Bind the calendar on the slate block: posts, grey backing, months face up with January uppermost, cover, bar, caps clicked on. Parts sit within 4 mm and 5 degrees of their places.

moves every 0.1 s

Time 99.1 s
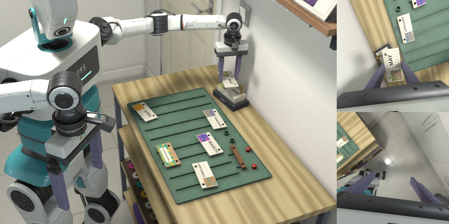C538 R451692420500600500460500409128e376635416 L564763640500600500403500476057e489699642

L514504503501471500500
L509503502501482499500
L504501501501491499500
hold
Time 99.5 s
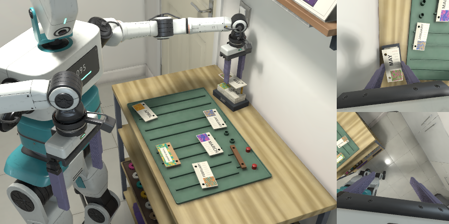C538 R451692420500600500460500409128e376635416 L568764641500600501415501447057e493700637

hold
hold
L500503500499500500500
L500506500
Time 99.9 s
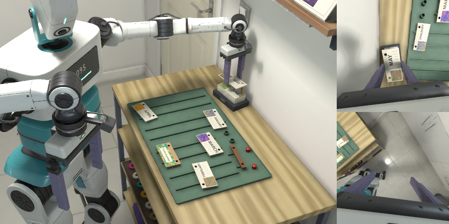C538 R451692420500600500460500409128e376635416 L568765641500600500415500447057e493700637

L500509500
L500510500500501500500
L500516500
L500521500
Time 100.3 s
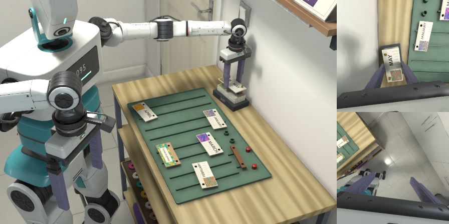C538 R450692420500600500460500409128e376635416 L568771641500600500415500448057e493702637

L500519500
L500513500
L500507500
L500503500500500500510
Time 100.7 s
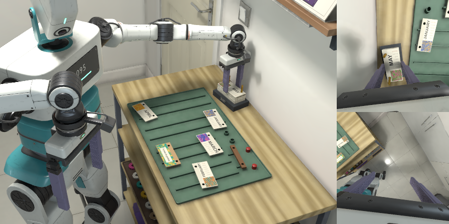C538 R451692420500600500460500409128e376635416 L568776641500600500415500448057e493704636

L500501500500500500508
hold
hold
L500500500
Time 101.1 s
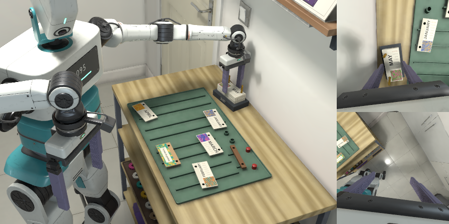C538 R451692420500600500460500409128e376635416 L568776641500600500415500448065e493704635

hold
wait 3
L500494500
L498487500500501500500
L491485498500509500500
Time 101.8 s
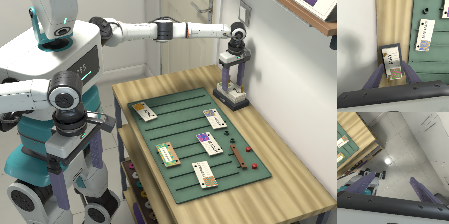C538 R451692420500600500460500409128e376635416 L567772641500600500414501450065e493703636

L481489495500518500500
L469494492500529500500
L461498490500538500500
L456501488500542501500
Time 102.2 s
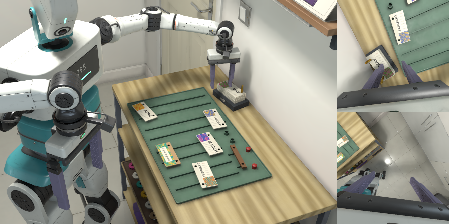C538 R451692420500600500460500409128e376635416 L553770637501600501400501495065e481698649

L454504487499544501500
L454506487499544501500
L454507487499544501503
L454508487499544501500e484460506
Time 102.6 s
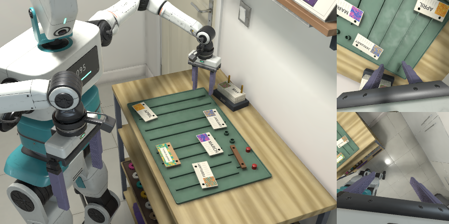C538 R451692420500600500460500409128e376635416 L533773631500600501418500558065e470678657

L454508487499544501500e485465503
L455508488499543500500e486469501
L454509489500543501500e489473499
L455508488500543501500
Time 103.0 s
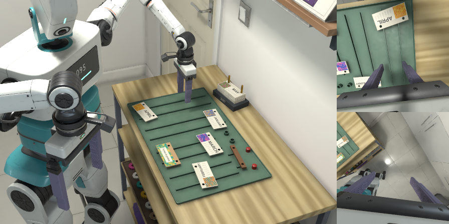C538 R450692420500600500460500409128e376634416 L513777625500600501471499596068e464664658

L455508488500544501500
L455509488500544500500
L455509487499543500500
L455508487500543501500
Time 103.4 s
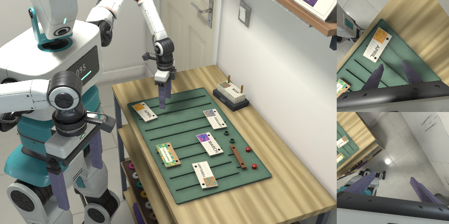C538 R450692420500600500460500409128e376634416 L493780620501600500536500593068e462655656

L456508488500542501500
L459507489500539501500
L464506491500534501500
L474504493500524500500
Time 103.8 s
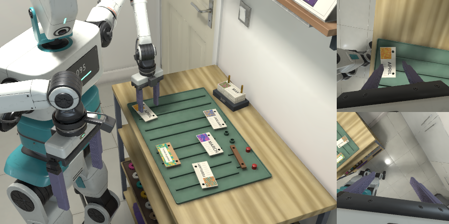C538 R450692420500600500460500409128e376634416 L476783615500600500580500560068e462654655

L484502496500515500500
L493501498500507501500
hold
hold
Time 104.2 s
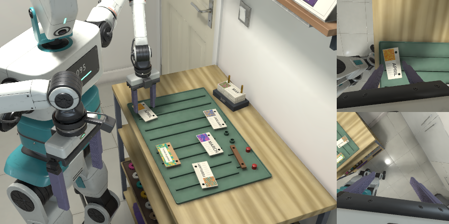C538 R451692420500600500460500409128e376634416 L474784614500600500586500552068e463654655

hold
L500504500
L500508499
L500509499
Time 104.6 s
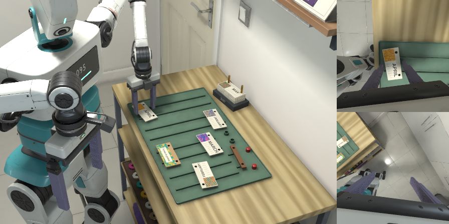C538 R451692420500600500460500409128e376634416 L474786614500600500585500552068e464656656

L500508500
L500505501
L500502501
L500501500
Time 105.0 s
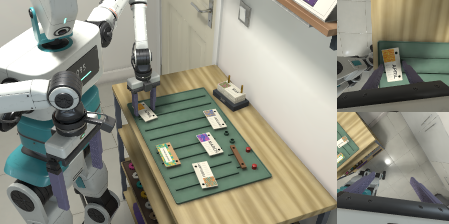C538 R451692420500600500460500409128e376634416 L474788614500600500585500552068e464659656

hold
hold
L500500500500500500484
hold
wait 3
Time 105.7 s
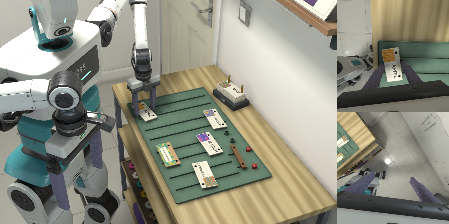C538 R451692420500600500460500409128e376634416 L474788614500600500585500552057e464659656

hold
hold
hold
L500494500
L502487500
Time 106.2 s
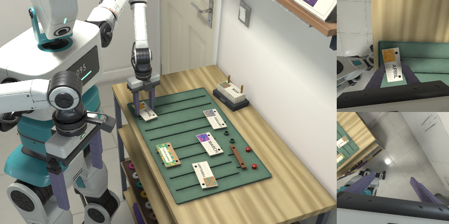C538 R451692420500600500460500409128e376634416 L474786614500600500585500552057e464658656

L511482503
L523481507
L538481511
L550482514
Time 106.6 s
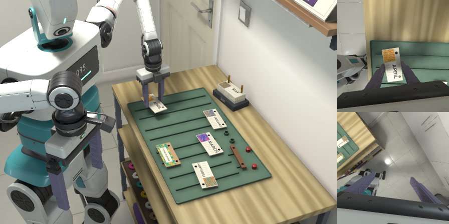C538 R450692420500600500460500409128e376634416 L486778618500600500586500552057e463648652

L556484514500499499500
L557485514
L557487515
L558488516
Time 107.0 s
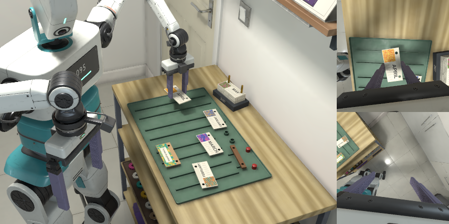C538 R450692420500600500460500409128e376634416 L511772625500600500585500553057e465650653

L558489516
L557490516
L552492514
L546493513
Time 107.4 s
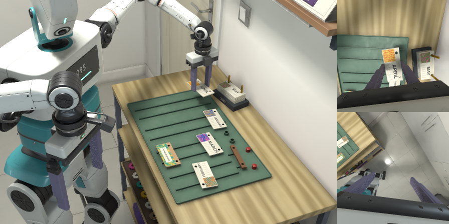C538 R451692420500600500460500409128e376634416 L535767631500600500585501552057e470667656

L542494513
L538495514500499499500e511576493
L536497513e520560481
L538495510
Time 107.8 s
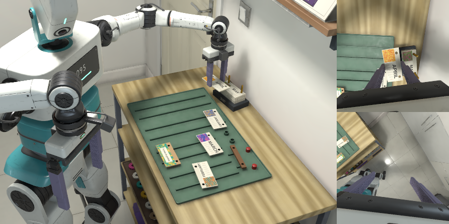C538 R451692420500600500460500409128e376635416 L551765637500600498585502553057e476696653

L540496510
L543496511
L534498508
L521499506
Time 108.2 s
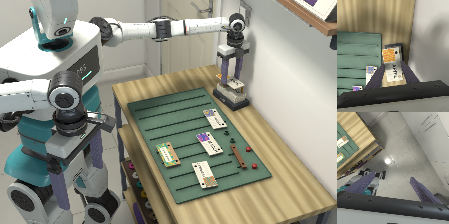C538 R451692420500600500460500409128e376635416 L566764640499600498585502553057e491704638

L511499505
hold
L501499501501500500500
hold
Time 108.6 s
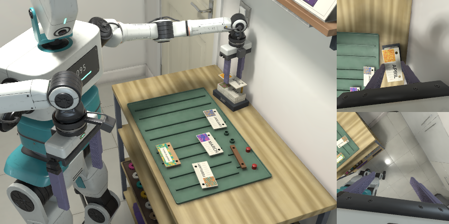C538 R451692420500600500460500409128e376635416 L568764641500600500585500553057e493703636

hold
L501504500
L501509501
L500514500
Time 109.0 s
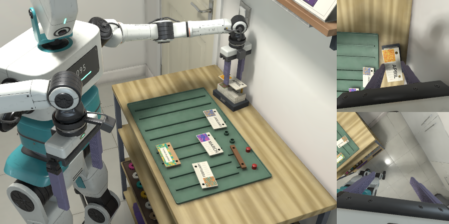C538 R451692420500600500460500409128e376635416 L568767641500600500585500553057e493704635

L500518500
L500520500
L500518500
L500511500
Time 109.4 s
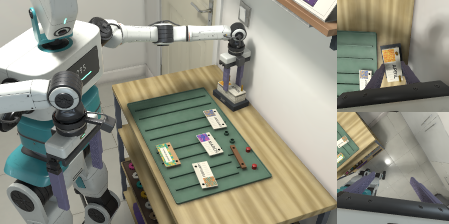C538 R451692420500600500460500409128e376635416 L568775641500600500585500553057e493706634

L500504500500500500511
hold
L501500500
hold
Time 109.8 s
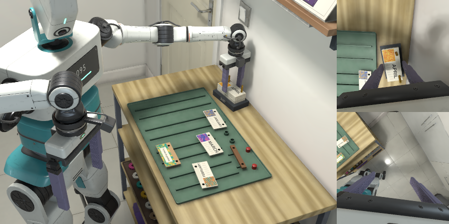C538 R451692420500600500460500409128e376635416 L568775641500600500585500553068e493706634

hold
hold
L500493500
L499485499
L497475494
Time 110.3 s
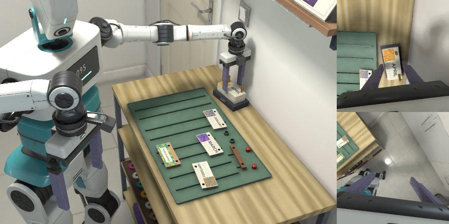C538 R451692420500600500460500409128e376635416 L568772641500600500585500553068e493705635

L495470487500501500500
L489478471500502500500
L482491456500503500500
L479503447500503500500e490512505
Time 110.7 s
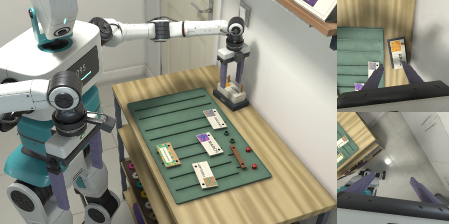C538 R451692420500600500460500409128e376635416 L563763628501600500586499550068e489705639

L478511444500503500500
L478517442499504501500
L478519443499504501500
L478521443499504501500
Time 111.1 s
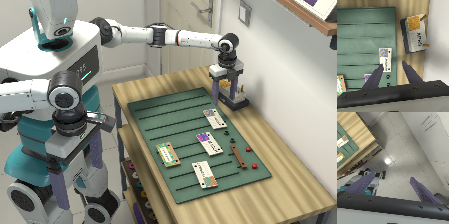C538 R451692420500600500460500409128e376635416 L554769604501600501589499546068e487711638

L479522444499504501500
L479522445500503500500e504523478
L479520445500503500500e503524476
L480517449499503500500e504520475
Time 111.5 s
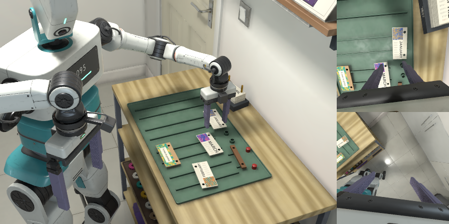C538 R451692420500600500460500409128e376635416 L545779579500600501591499541068e489721629

L484514456499503500500e504516477
L488509468
L492505480500502500500
L497502491
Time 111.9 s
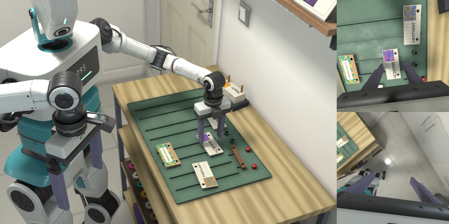C538 R451692420500600500460500409128e376635416 L539783565501600501593499538068e491726621

hold
hold
hold
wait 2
L500500501
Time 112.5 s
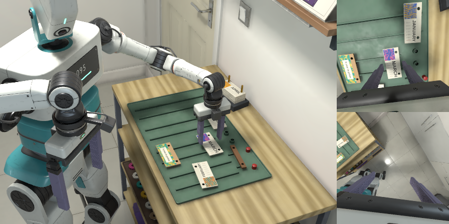C538 R451692420500600500460500409128e376635416 L539783564501600500593499537068e491726620

hold
hold
hold
L500505500
L500509499
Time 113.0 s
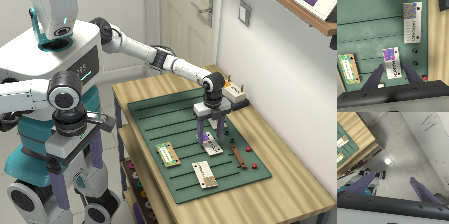C538 R451692420500600500460500409128e376635416 L539784564501600500593499537068e491726621

L500511499499500501500
L500510500
L500506500
L500502500
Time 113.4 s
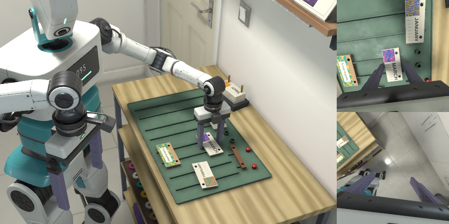C538 R451692420500600500460500409128e376635416 L539788564500600500593501537068e490727620

hold
L500500500500500499484
hold
hold
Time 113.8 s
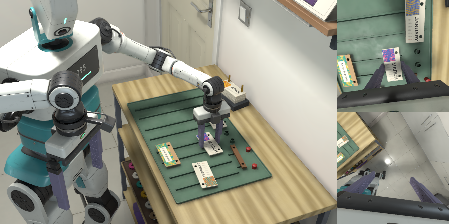C538 R451692420500600500460500409128e376635416 L539788564501600500593500537057e490727621

hold
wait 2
L500494500
L501487502
L505481510500499500500
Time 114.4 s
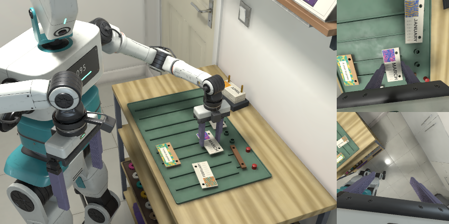C538 R451692420500600500460500409128e376635416 L540785564501600500593499538057e490726621

L508479521500498501500
L513478535500498501500
L518478546500497500500
L520480552500496500500e495482523
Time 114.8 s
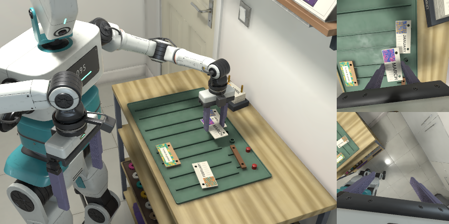C538 R451692420500600500460500409128e376635416 L545775579500600500591500541057e490719629

L520483554501496500500e495483520
L520484554501497500500e496483518
L521485554500497500500
L521487554500497500500
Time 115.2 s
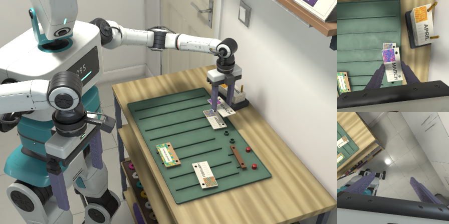C538 R451692420500600500459500409128e376635416 L554768602500600499589501546057e488712637

L521488555501496500500
L521489555501496499500
L521491554501497499500
L520494550501497500500
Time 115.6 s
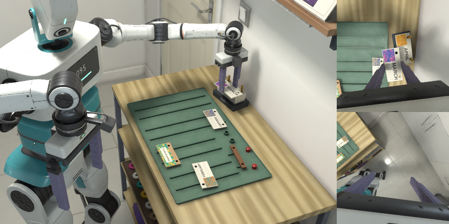C538 R451692420500600500460500409128e376635416 L563764627500600499587501550057e489705639

L517498542501497500500
L512502529
L507504517501499499500
L503503507
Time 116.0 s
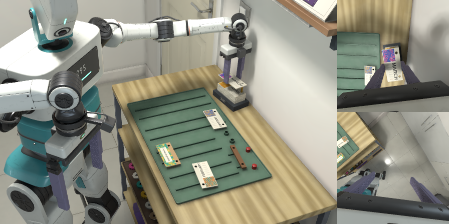C538 R451692420500600500460500409128e376635416 L568764640500600499585501553057e493703636

hold
L500500500501500500500
hold
L500501499
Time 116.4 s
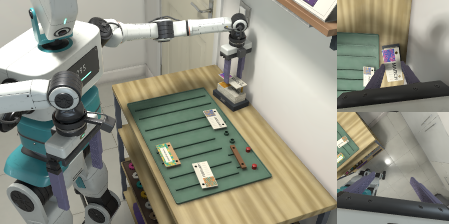C538 R451692420500600500460500409128e376635416 L568764641500600500585500553057e493703636

L500504499
L500508500
L500513500
L500516500
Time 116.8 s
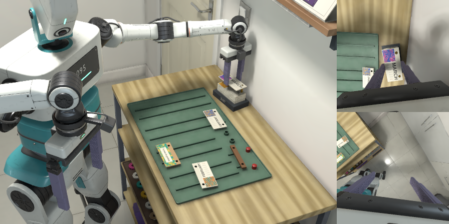C538 R451692420500600500460500409128e376635416 L568767641500600500585500553057e493704636

L500518500
L500517500
L500510500
L500504500500500500511
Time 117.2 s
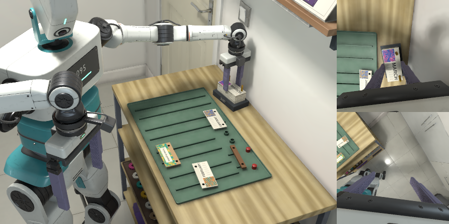C538 R451692420500600500460500409128e376635416 L568774641500600500585500553057e493706635

L500501500
hold
hold
hold
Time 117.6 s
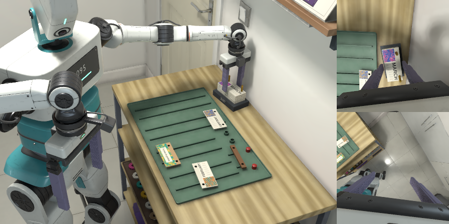C538 R451692420500600500460500409128e376635416 L568774641500600500585500553068e493706634

hold
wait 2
L500493500
L500485499500499500500
L497477491500493500500
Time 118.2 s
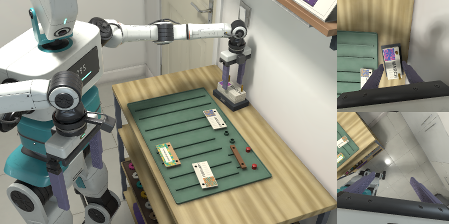C538 R451692420500600500460500409128e376635416 L568770640500600500584500555068e493705635

L493474479500486500500e494499507
L488480463500475500500e492507505
L484488450500465500500
L482496443499461500500
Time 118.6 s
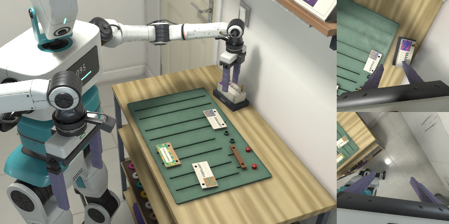C538 R451692420500600500460500409128e376635416 L562762622501600501554499584068e490707637

L481501441499459500500
L481505440499458501500e503513489
L482507440499458501500e506507489
L482509440499459501500e508504488
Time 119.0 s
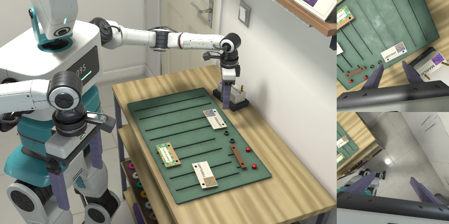C538 R451692420500600500460500409128e376635416 L555764596500600501495499600068e491712634

L481510441499459500500e509509483
L481511441499459500500e509511479
L482513441499459500500e510513474
L482514442499459501500e511512471
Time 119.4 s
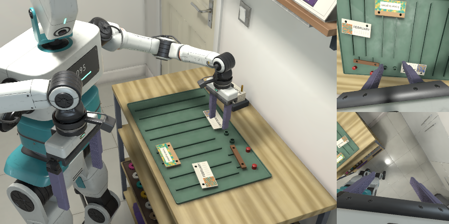C538 R451692420500600500460500409128e376635416 L547769570500600500439500579068e495717625

L482514442499459501500e510514467
L482514443500459500500e509512465
L482515443500459500500e506514461
L482516443500460500500
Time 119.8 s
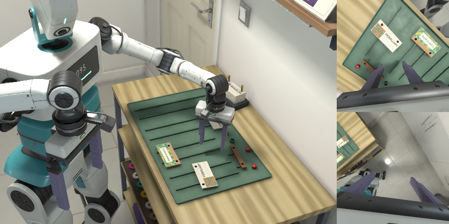C538 R451692420500600500460500409128e376634416 L539776545500600501404500529068e499722609

L482516445499461500500
L484515452499466500500
L488512461500472500500
L492509473500480500500
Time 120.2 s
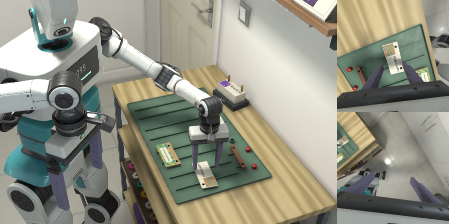C538 R451692420500600500460500409128e376635416 L533782525500600501402500482068e498729591

L495505484500488499500
L498503493
L499501498499499500500
hold
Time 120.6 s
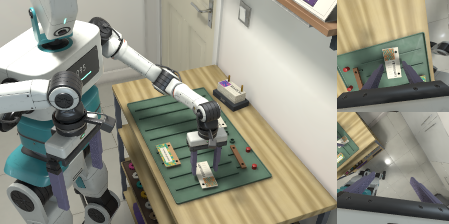C538 R451692420500600500460500409128e376635416 L532783523500600500403500475068e497731587

hold
L501504500
L501509500
L500511500
